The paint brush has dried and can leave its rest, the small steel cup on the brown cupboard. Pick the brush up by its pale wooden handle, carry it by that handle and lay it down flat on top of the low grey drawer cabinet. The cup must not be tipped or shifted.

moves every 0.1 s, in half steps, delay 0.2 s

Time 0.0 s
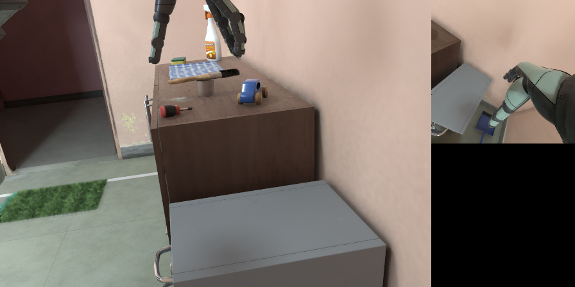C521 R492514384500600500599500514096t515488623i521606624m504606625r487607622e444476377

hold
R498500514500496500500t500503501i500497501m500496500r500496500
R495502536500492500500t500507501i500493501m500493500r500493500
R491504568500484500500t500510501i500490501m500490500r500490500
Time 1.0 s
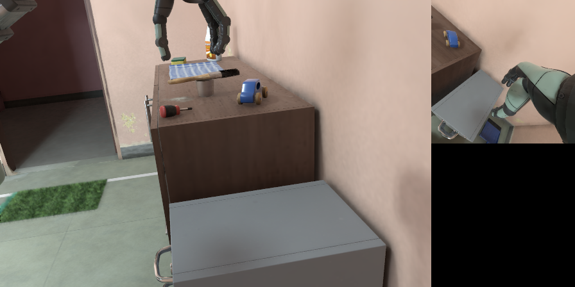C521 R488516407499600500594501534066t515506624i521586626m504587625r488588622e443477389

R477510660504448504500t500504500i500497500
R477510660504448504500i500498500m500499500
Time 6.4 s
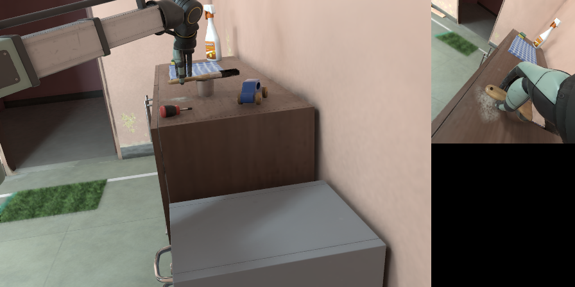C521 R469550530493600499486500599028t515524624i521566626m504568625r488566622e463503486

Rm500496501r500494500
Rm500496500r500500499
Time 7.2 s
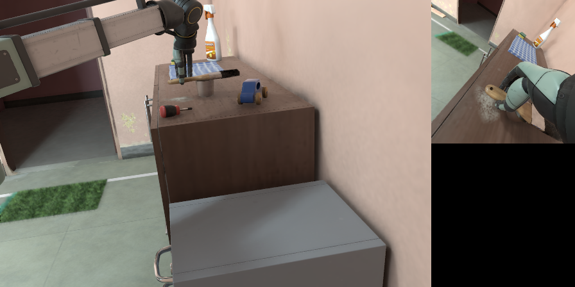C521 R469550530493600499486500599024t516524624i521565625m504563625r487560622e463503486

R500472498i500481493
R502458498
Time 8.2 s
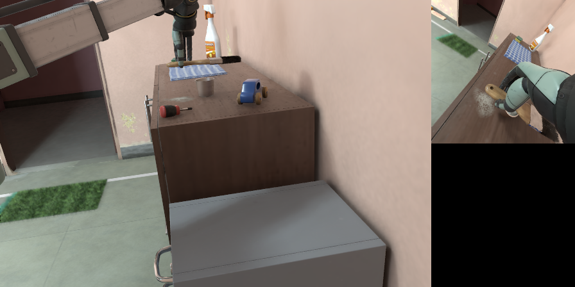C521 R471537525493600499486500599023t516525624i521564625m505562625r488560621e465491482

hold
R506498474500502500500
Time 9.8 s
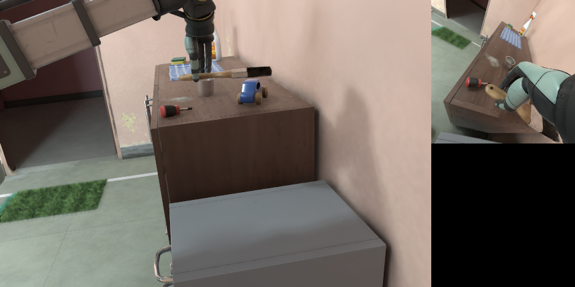C521 R486538468493600501502500600023t516525624i521564625m504562625r488560621e470493432

R532556377498510500500
R530568384498510500500
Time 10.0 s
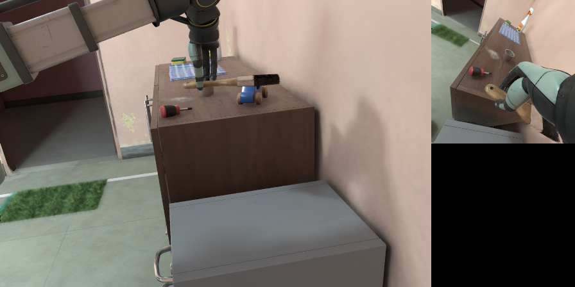C521 R489541457494600501505500600023t516525624i521564625m504562625r488560621e471496423

R528580392498508500500
R526594402
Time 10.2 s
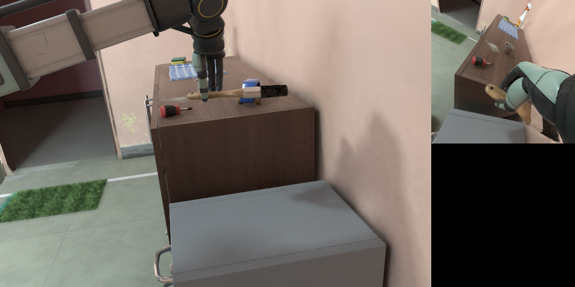C521 R492546447494600501508500600023t516525624i521564625m504562625r488560621e472499414

R523604414500504498500
R521614426
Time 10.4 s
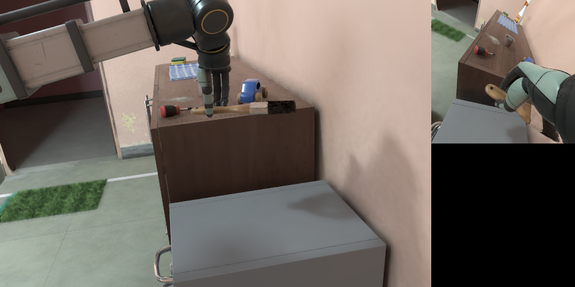C521 R494553438493600501511500599023t516525624i521564625m504562625r488560621e474505407

R517620436
R513626448
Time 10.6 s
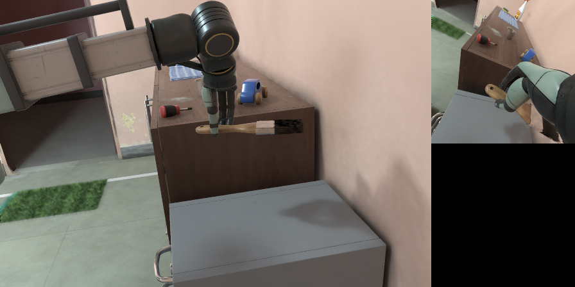C521 R496562431494600501511500599023t516525624i521564625m504562625r488560621e475512400

R511628458
R508626470
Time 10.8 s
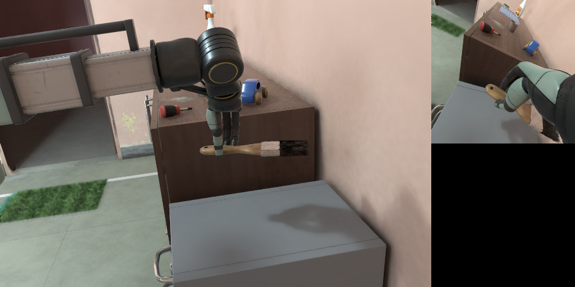C521 R497572426494600501512499599023t516525624i521564625m504562625r488560621e476520396

R506620480
R504604488
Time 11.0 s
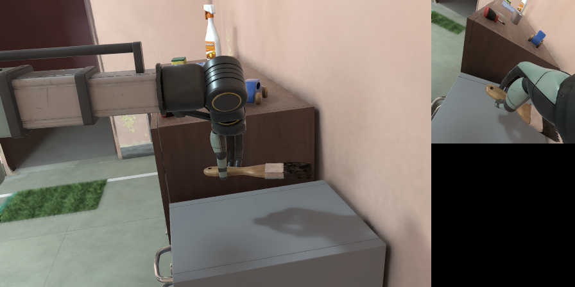C521 R498583423494600501512500599023t516525624i521564625m504562625r488560621e476529393

R502588494
R500566496
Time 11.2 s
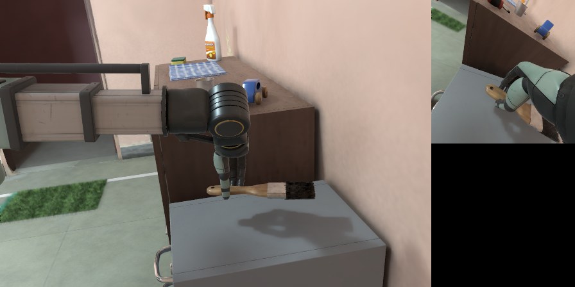C521 R498593421494600501512500599023t516525624i521564625m504562625r488560621e477537391

R500548498
R500526498
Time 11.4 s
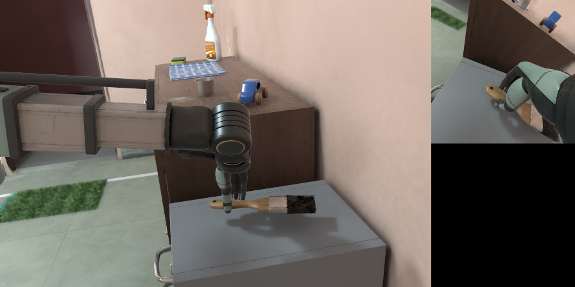C521 R499600421494600501512500599023t516525624i521564625m504562625r488560621e478544390

hold
hold
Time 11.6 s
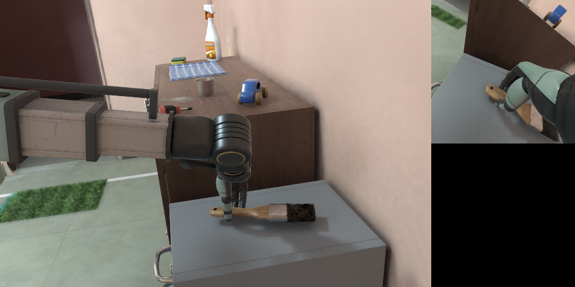C521 R498604420494600501512500599023t516525624i521564625m504562625r488560621e478548390

hold
hold
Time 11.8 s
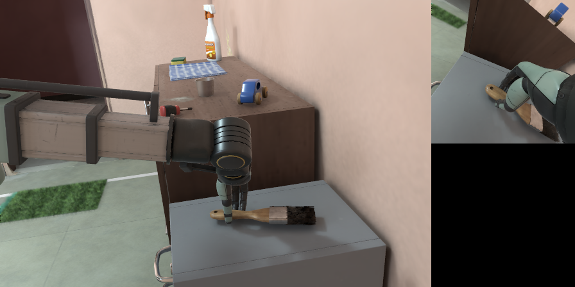C521 R498605420494600501512500599023t516525624i521564625m504562625r488560621e478549390

hold
hold
R500500502
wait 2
R500498500
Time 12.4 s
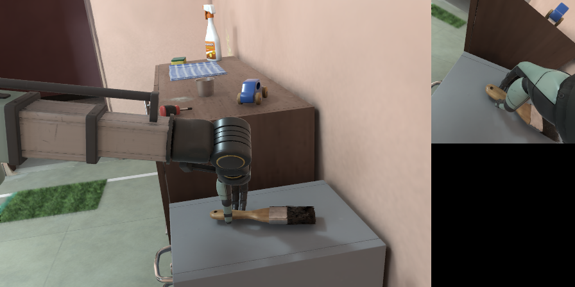C521 R498605420494600501512500599023t516525624i521564625m504562625r488560621e478549390

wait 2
R500502500
R500506500
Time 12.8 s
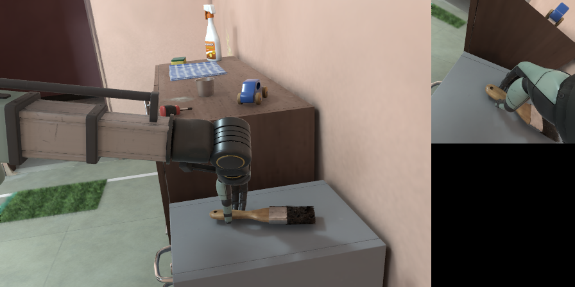C521 R498605421494600501512500599023t516525624i521564625m504562625r488560621e477549390

R500510500
R500512500
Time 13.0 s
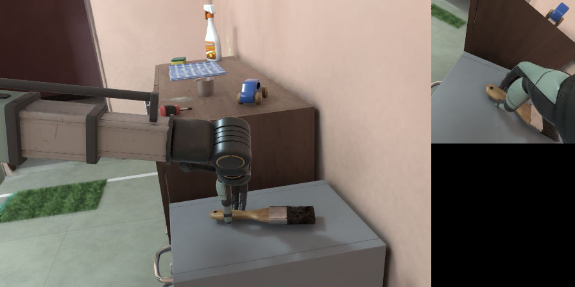C521 R498605421494600501512500599023t516525624i521564625m504562625r488560621e477549390

R500514500
R500514498
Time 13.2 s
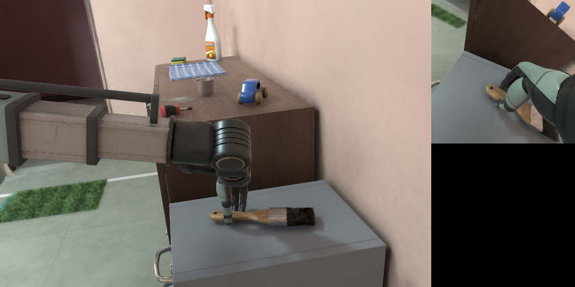C521 R498606421494600501512500599023t516525624i521564625m504562625r488560621e477550391

R500514498
R500498500
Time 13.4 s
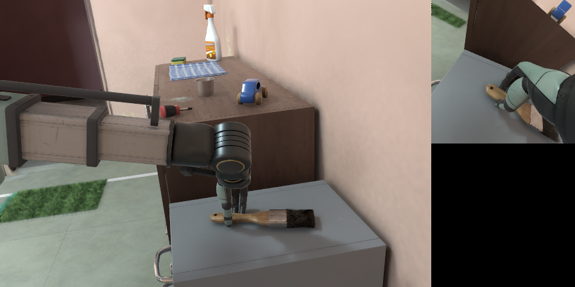C521 R498607421494600501512500599023t516525624i521564625m504562625r488560621e477551391

hold
hold
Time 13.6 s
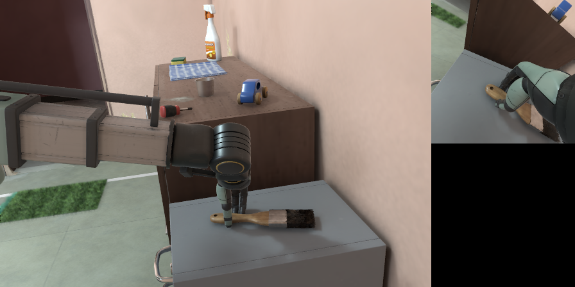C521 R498607421494600501512500599023t516525624i521564625m504562625r488560621e477551390

hold
hold
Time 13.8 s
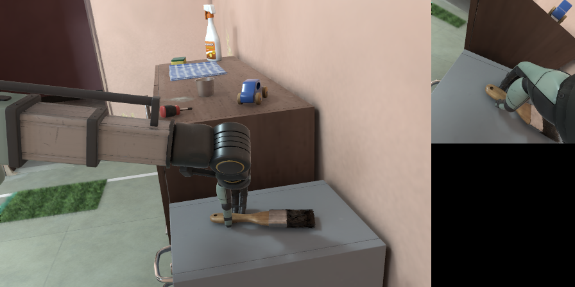C521 R498607421494600501512500599023t516525624i521564625m504562625r488560621e477551391

hold
R502500498t500523493i499488496m500493497r500497499
R502502498t500507499i500496499m500498499r500499500
R502500498t500499500i500501500m500501500r500501500
hold
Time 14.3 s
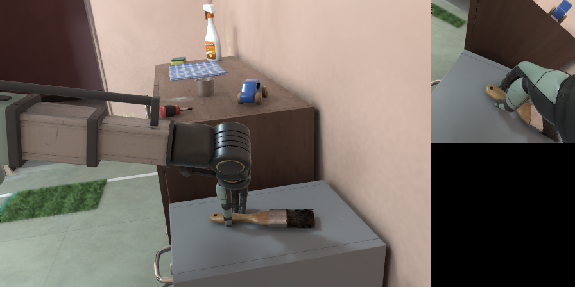C521 R498607421494600501512500599023t516525624i521564625m504562625r488560621e477551391

R500498500i500501500m500501500r500501500
R500496500t500500499i500501500m500502500r500502500
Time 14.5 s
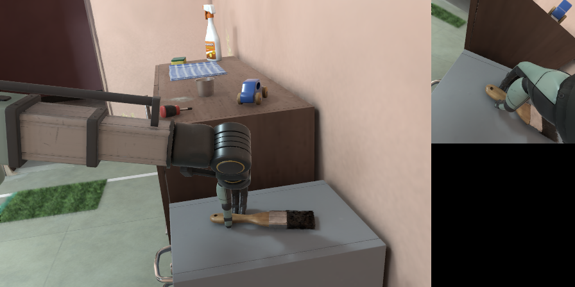C521 R498607421494600501512500599026t516523625i521565625m504562625r488560621e477551391

R500492500t500498499i500503500m500504500r500504500
R500486500t500495500i500507500m500509500r500509500
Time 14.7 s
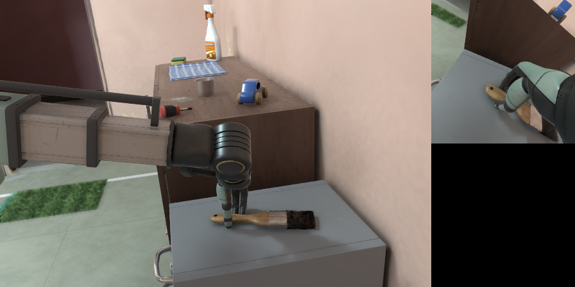C521 R498607421494600501512500599027t516522625i521566625m504563625r488561621e477551390

R500478500t499494500i500509500m500511500r500513500
R500468500t499493500i500510500m500511500r500514500
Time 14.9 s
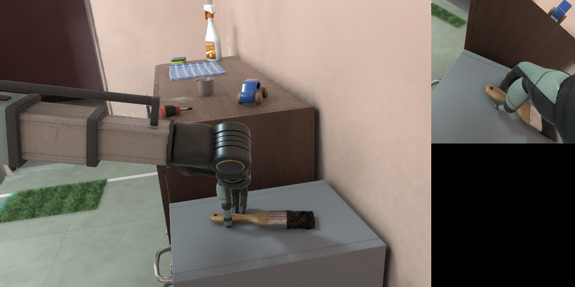C521 R498607421494600501512500599029t516522624i521567626m504565625r488563621e477551391

R500450500t500492500i500510500m500511500r500512500
R500432498t500491500i500511500m500511500r500512500
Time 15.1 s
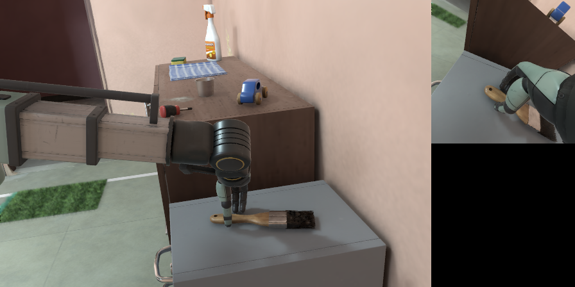C521 R498606421494600501512500599039t516518624i521573626m504572625r488570621e477550391

R492412496t500490500i500511500m500511500r500511500
R484400494r500508500
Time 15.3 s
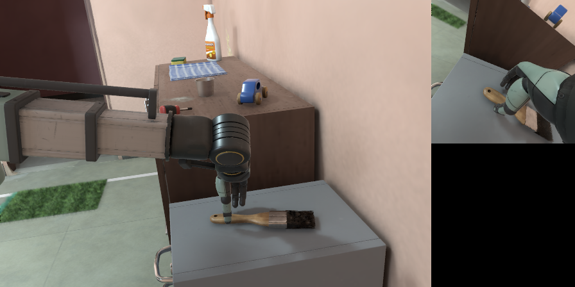C521 R498602421494600501512500599051t515514624i521579626m504579625r488579621e477547391

R472398492
R464408491
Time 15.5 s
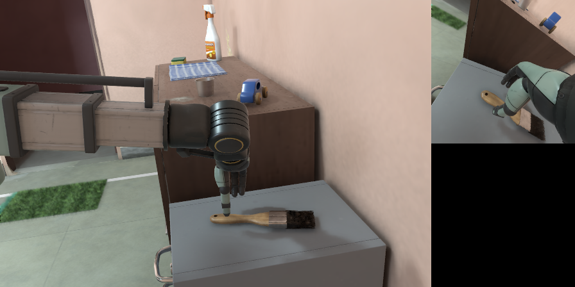C521 R498596420494600501512500599064t515508624i522586626m504586625r488586622e477541390

R462426489
R466444491
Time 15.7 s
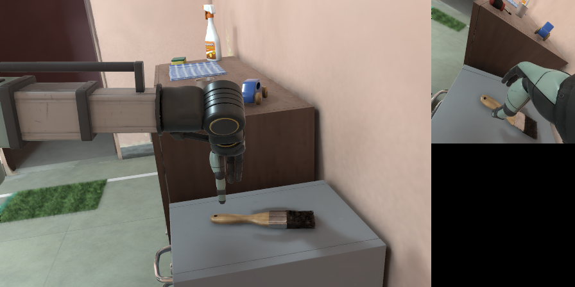C521 R496587420495600501512500599071t515504624i522590626m504589625r488590622e475534390

R478466492
hold
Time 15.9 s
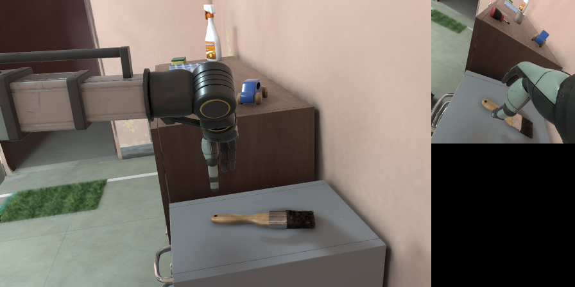C521 R493580419495600501512500599071t515504624i522590626m504590625r488590622e471529389

hold
hold
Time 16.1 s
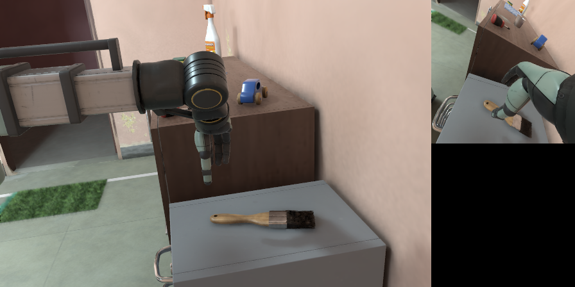C521 R490577419495600501512500599071t515504624i522590626m504590625r488590622e469526389

hold
hold
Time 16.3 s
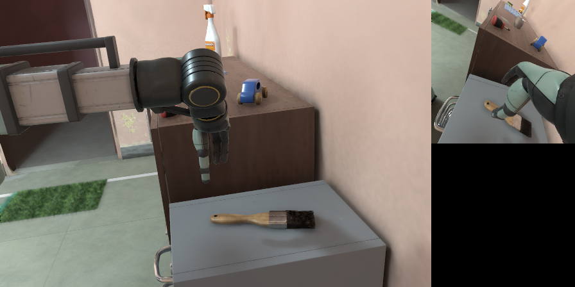C521 R490576418494600501512500599071t515504624i522590626m504590625r488590622e468525389

hold
hold
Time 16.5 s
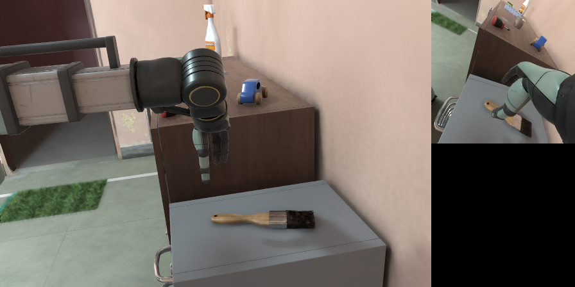C521 R490576418494600501512500599071t515504624i522590626m504590625r488590622e468525389

hold
R500498500
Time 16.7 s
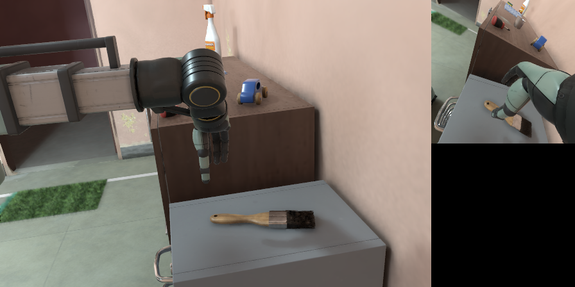C521 R490576418494600501512500599071t515504624i522590626m504590625r488590622e468525389

hold
hold
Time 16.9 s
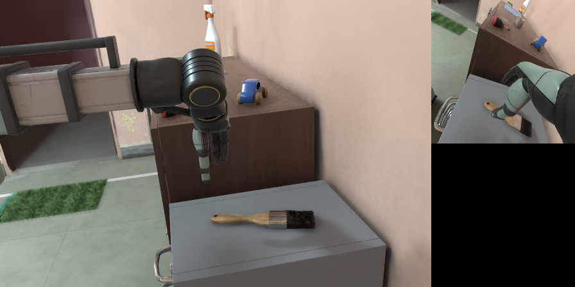C521 R490576418494600501512500599071t515504624i522590626m504590625r488590622e468525389

done
